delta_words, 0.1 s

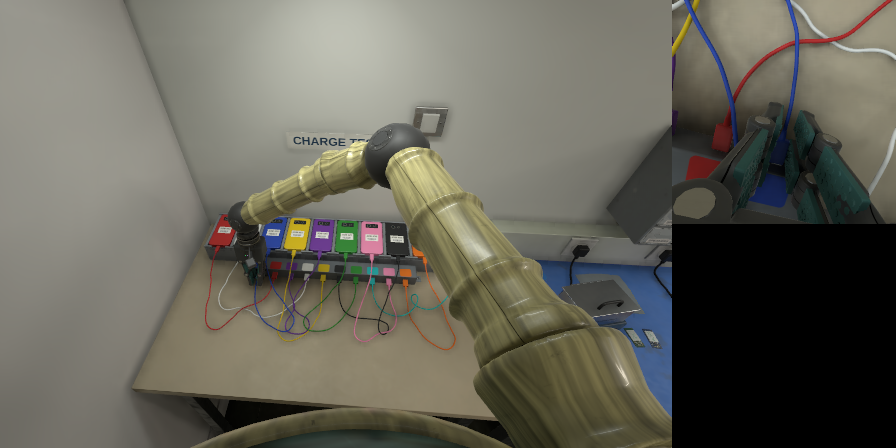R -249 836 611, 0 99 -12, -100 0 7, 14. Base. Camera 1675, 0 70 71, 100 0 0

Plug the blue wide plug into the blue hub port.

R right 2 away 18 tipaway 0 close 14 B500500500
